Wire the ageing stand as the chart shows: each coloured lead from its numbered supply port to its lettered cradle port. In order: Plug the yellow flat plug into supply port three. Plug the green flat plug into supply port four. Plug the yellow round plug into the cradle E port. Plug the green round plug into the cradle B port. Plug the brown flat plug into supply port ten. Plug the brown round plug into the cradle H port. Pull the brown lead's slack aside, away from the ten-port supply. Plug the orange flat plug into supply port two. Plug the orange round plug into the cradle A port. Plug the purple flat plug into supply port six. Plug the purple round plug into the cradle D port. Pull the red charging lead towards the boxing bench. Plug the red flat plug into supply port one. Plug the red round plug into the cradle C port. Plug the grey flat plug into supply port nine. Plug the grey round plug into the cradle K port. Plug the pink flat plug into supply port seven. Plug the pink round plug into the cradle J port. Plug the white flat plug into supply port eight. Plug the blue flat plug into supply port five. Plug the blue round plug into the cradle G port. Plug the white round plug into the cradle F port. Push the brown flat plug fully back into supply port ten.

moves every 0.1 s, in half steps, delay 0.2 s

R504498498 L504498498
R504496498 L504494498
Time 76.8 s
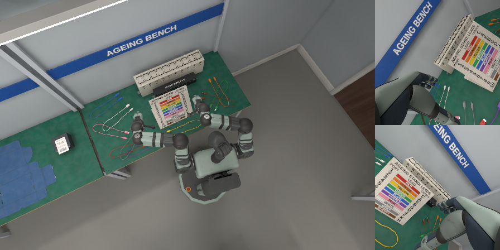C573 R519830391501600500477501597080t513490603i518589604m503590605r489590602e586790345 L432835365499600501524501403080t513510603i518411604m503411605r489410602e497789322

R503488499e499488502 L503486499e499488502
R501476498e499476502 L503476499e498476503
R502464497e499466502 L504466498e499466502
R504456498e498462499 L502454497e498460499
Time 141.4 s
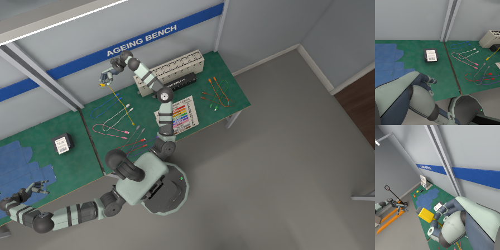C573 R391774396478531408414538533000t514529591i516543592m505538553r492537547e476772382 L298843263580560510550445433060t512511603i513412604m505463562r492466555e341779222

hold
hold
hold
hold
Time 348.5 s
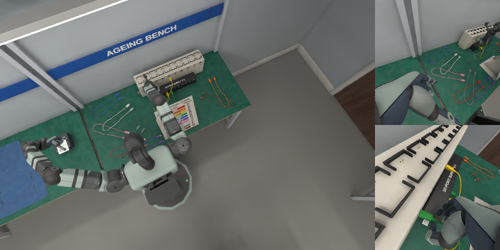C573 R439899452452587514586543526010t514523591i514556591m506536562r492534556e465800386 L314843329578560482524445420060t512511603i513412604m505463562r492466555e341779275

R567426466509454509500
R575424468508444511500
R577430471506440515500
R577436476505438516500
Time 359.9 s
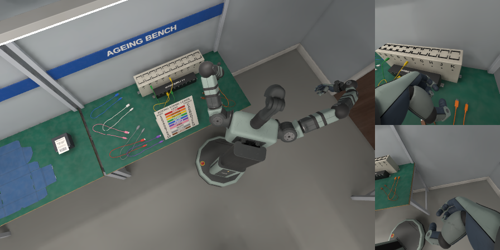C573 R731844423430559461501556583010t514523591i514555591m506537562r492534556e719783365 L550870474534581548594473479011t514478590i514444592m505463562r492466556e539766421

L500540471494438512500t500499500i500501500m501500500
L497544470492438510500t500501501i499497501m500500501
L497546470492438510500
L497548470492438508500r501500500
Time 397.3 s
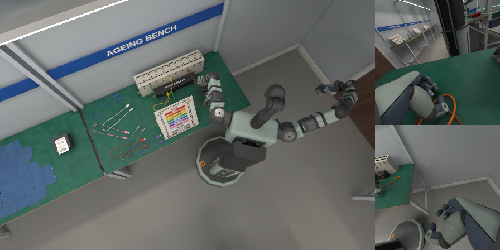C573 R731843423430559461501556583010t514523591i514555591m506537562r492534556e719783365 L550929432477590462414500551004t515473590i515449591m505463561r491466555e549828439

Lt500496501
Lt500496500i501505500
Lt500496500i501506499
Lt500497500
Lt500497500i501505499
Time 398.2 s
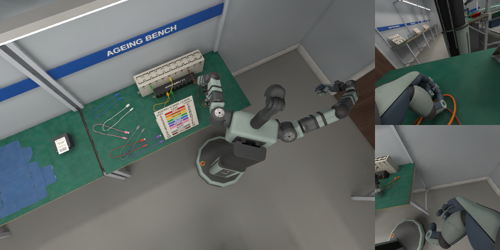C573 R731843423430559461501556583010t514523591i514555591m506537562r492534556e720783365 L550929432477590462414500551000t515467591i517458592m505463562r492466556e549828439

hold
Lt500493498
Lt500495498i500502498
Lt501497498
Lt500500498i500499498
Lt500505498i499494499
Lt500507499i499491500
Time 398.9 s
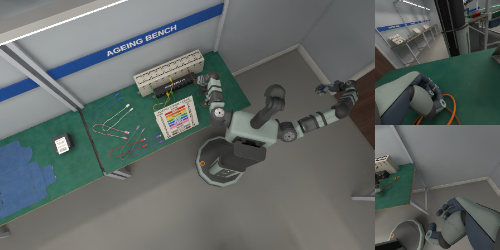C573 R731843423430559461501556583010t514523591i514555591m506537562r492534556e719783365 L550929432477590462414500551000t514466592i516457592m505463562r492466556e549828439

Lt500507499i499492500
Lt500504500
hold
hold
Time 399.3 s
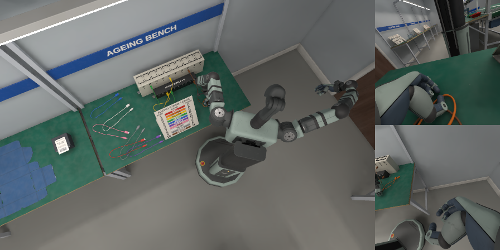C573 R731843423430559461501556583010t514523591i514555591m506537562r492534556e720783365 L550929432477590462414500551003t514472590i515449592m505463562r492466556e549828439

hold
L498502498
L500504498t500497500i500502500
Lt500494500i500505500
hold
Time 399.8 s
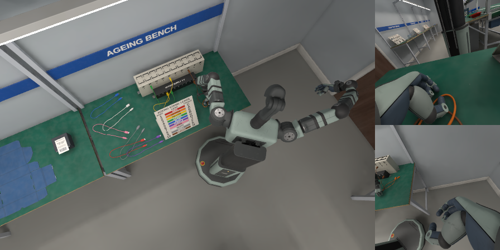C573 R731843423430559461501556583010t514523591i514555591m506537562r492534556e719783365 L550930432477590462414500551005t514473590i515448592m505463562r492466556e549828439

Li501505500
Lt500497500i501505500
Li501505500
Lt500497500i500505500
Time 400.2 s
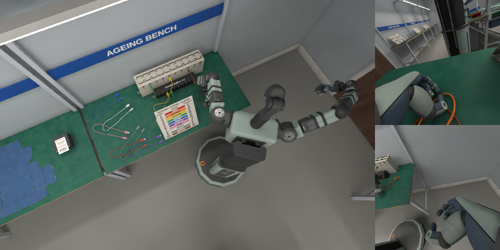C573 R731843423430559461501556583010t514523591i514555591m506537562r492534556e719783365 L550930432477590462414500551000t515469591i516454592m505463562r492466556e549829439

Lt500496500i500505499
Lt500495499i501505498
L498500498t500499499i500502499
Lt500495496i501505496m500500499r500500499
Lt501491495i502509494m500500497r500500497
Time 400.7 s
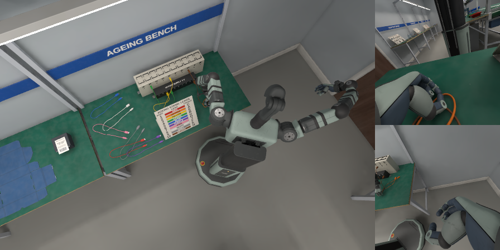C573 R731843423430559461501556583010t514523591i514555591m506537562r492534556e719783365 L550930432477590462414500551000t515468592i516457593m505463562r492466556e549829439

Lt501489493i502511492
Lt501489494i502510493
Lt501494496i501504496m500501500r500500501
Lt500501499i499495499m500500502r500500502
Lt500505500i499490500
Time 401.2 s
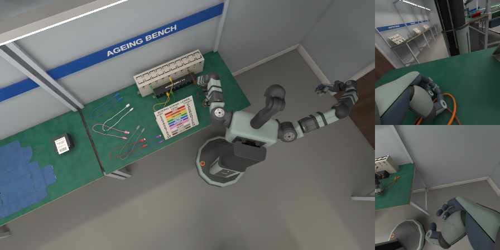C573 R731843423430559461501556583010t514523591i514555591m506537562r492534556e720783365 L550930432477590462414500551000t515468591i516457592m505463560r492466553e549829439

Lt500507500i499490500m500500502
Lt500505500i499494500r500500501
hold
hold
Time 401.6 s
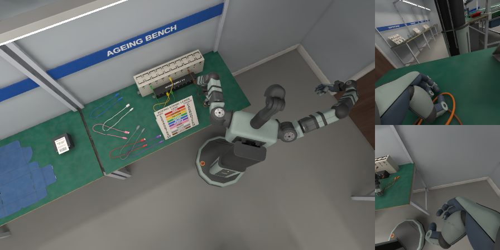C573 R731843423430559461501556583010t514523591i514555591m506537562r492534556e720783365 L550930432477590462414500551004t515472590i515448591m506464562r492466555e549829439

hold
L498502498
L498504498t500497500i500502500
Lt500495501i501504501
L499502496
Lt499496500i500505500
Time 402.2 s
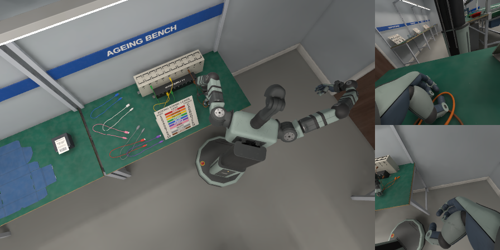C573 R731843423430559461501556583010t514523591i514555591m506537562r492534556e719783365 L550930432477590462414500551004t515473590i515448591m506464562r492466556e548829439

Li500505500
Li500505500
Lt499497500i500505500
Lt500496500i501505499
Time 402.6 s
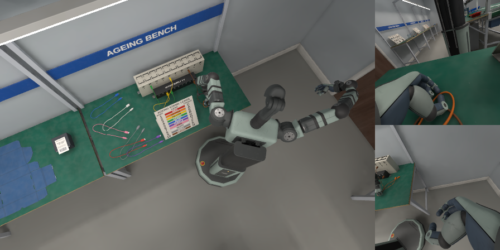C573 R731843423430559461501556583010t514523591i514555591m506537562r492534556e719783365 L550930432477590462414499551000t515470591i515454592m506464562r492466556e548829439

Li501505499
Lt500496500i501505498
Lt499500500i500502499
Lt500496497i501505496m500500499r500500499
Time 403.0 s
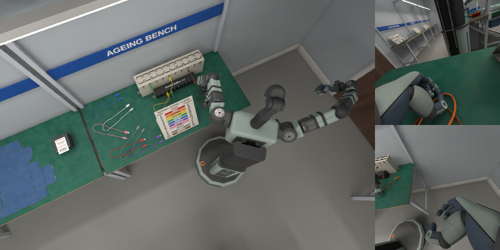C573 R731843423430559461501556583010t514523591i514555591m506537562r492534556e719783365 L550930432477590462414499551000t515469591i516457592m506464562r492466556e548829439

Lt500492495i501508494m500500497r500500497
Lt501489495i502510493
Lm500500497
Lm500500497r500500498
Lr500500498
Lm500500497r500500498
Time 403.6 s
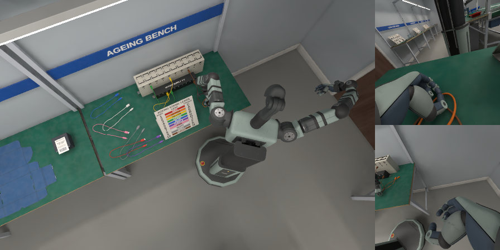C573 R731843423430559461501556583010t514523591i514555591m506537562r492534556e720783365 L550930432477590462414499551000t516469590i516458592m506464558r492466552e548829439

L499502496r500500498
L498500498m500500497r500500498
Lr500500498
Lm500499498r500499498
hold
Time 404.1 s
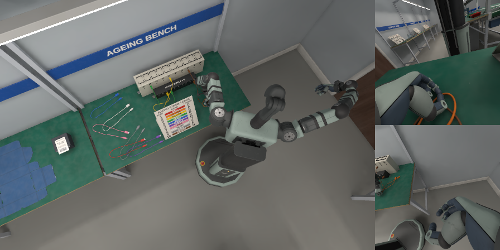C573 R731843423430559461501556583010t514523591i514555591m506537562r492534556e719783365 L550930432477590462414500551000t515468591i516458592m506464554r492466549e548829439

L498500498r500499499
Lm500499499r500499499
hold
Lr500499499
hold
Lt500492496i501507495m500501502r500500501
Lt500499498i500498498m500501505r500501504
Lt499504500i498491499m500502507r500502508
Lt499505500i498490500m500501507
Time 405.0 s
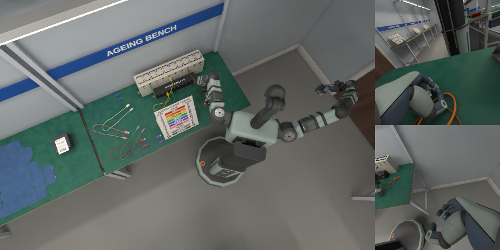C573 R731843423430559461501556583010t514523591i514555591m506537562r492534556e719783365 L550930432477590462414500551000t516468591i517458592m506463553r492464547e548829439

Lt499506501i498492501m500500505
Lt499505501r500500502
Lt499504501
hold
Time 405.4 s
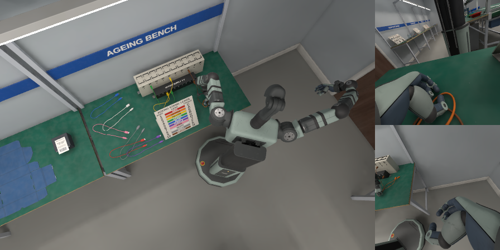C573 R731843423430559461501556583010t514523591i514555591m506537562r492534556e719783365 L550930432477590462414500551004t515472590i515448591m506464561r492466555e548829439

L499502496t499503501
L499506496t500501500i500501500
L499506496t500496500i501504500
hold
Li500505500
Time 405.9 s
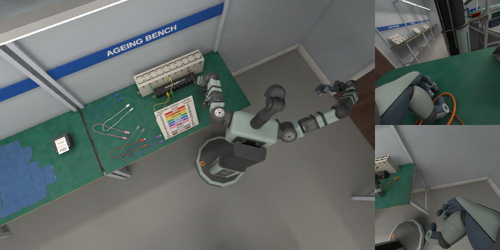C573 R731843422430559461501555583010t514523591i514555591m506537562r492534556e719783365 L550930432477590462414500551006t515475590i515448591m506463562r492466555e548829439

Li500505500
hold
Li500505500
Lt499496500
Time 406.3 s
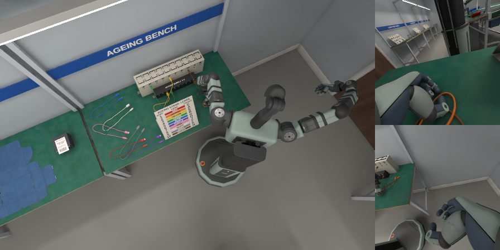C573 R731843423430559461501556583010t514523591i514555591m506537562r492534556e719783365 L550930432477590462414499551002t515473590i515453591m506463562r492466555e548829439

Li500504500
Lt499496500i501504499
Lt499496500i501504499
Lt499496500i501504499
Lt499496500i500503499
hold
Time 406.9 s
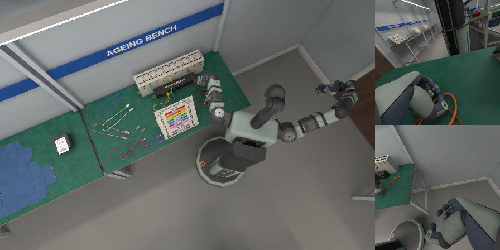C573 R731843423430559461501556583010t514523591i514555591m506537562r492534556e719783365 L550930433477590462414499551000t516471590i516458591m506463562r492466555e548829439

Lt499499500i500501499
Lt499495498i501505497m500500499r500500499
Lt500492496i502508495m500500497r500500497
Lt500490495i502509494
Lm500500497
Lm500500497r500500498
Lr500500498
Lm500500497r500500498
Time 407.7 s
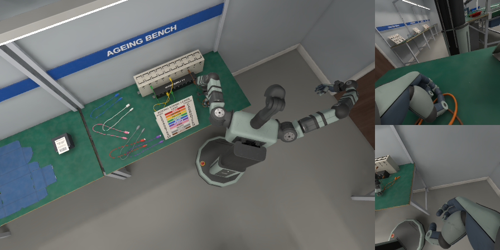C573 R731843423430559461501556583010t514523591i514555591m506537562r492534556e719783365 L550930433477590462414499551000t516471590i516460591m506463558r492466553e548829439

Lr500500498
Lm500500498r500500498
Lm500500498r500500498
Lr500499498
Lm500499498
hold
Lr500499499
hold
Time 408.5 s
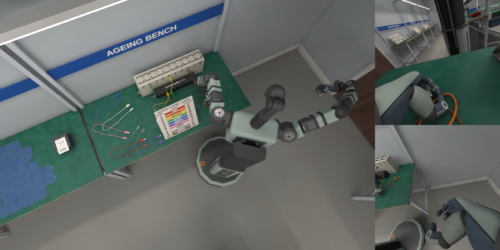C573 R731843423430559461501556583010t514523591i514555591m506537562r492534556e719783365 L550930433477590462414499551000t516471590i516460591m506463553r492465548e548829439

hold
L500500492
L502492489
L502486489t500489495
L500484492t500492496i502507495
L501490494t500495498i501504497
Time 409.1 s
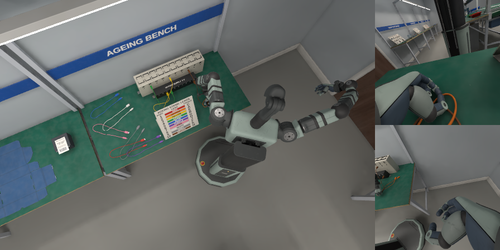C573 R731843423430559461501556583010t514523591i514555591m506537562r492534556e720783365 L550929431477590462414500551000t516470590i516460591m506462553r492464547e549828439

Li501505497
L498498498m500500501
hold
hold
hold
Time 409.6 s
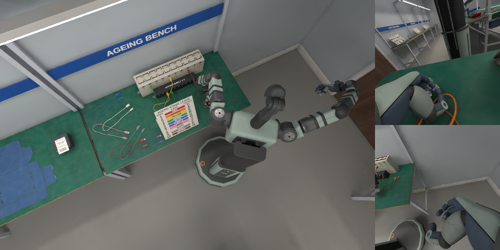C573 R731843423430559461501556583010t514523591i514555591m506537562r492534556e719783365 L551927431477590462414500551000t516470590i517459591m506462553r492464547e550826440

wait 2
L508490482
L519480465500498500500
L527472457500496500500
L533468456500494500500
L535466457500492500500t499494498
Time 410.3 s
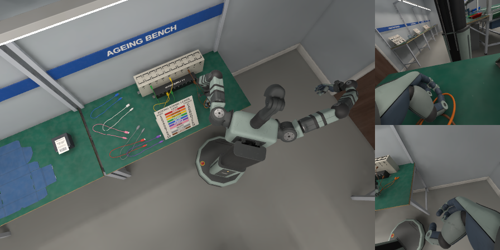C573 R731843423430559461501556583010t514523591i514555591m506537562r492534556e719783365 L553925427478590462414500550000t516470591i517459591m506462553r492464547e554823440

L536466461500490500500
L540464466498488500500
L542464470498484498500
L544464476500482498500
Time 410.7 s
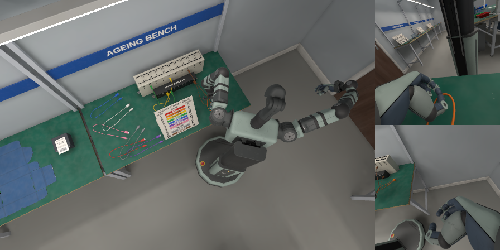C573 R731843423430559461501556583010t514523591i514555591m506537562r492534556e719783365 L561918418480590461411499545000t516470591i517459592m506462553r492464547e563814440

L547462481500480500500
L548462487500478500500
L550464493500476500500
L549464499500476500500
